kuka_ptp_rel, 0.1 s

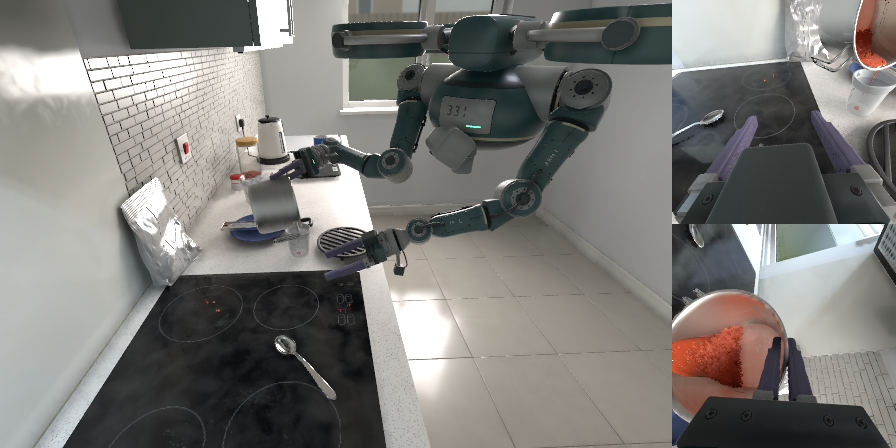R joints 36 -16 83 112 45 -93 25, 408 -366 243, 99 5 -13, 14 -28 95, 8. L joints 29 -6 -60 52 -17 -8 41, 428 -153 81, 65 -66 -38, -71 -70 0, 80. Torso joints 746. Camera 907 330 565, -63 -61 -48, -68 73 -2

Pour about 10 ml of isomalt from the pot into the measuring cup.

R: GRIP(0.0)
